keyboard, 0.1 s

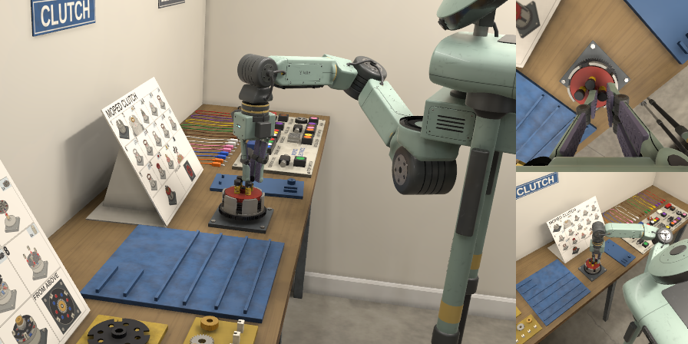R 14 491 1431, 0 100 0, 83 0 56, 15. Base. Camera 1426, 2 32 95, 100 -6 0

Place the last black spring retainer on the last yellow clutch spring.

> f1 x3
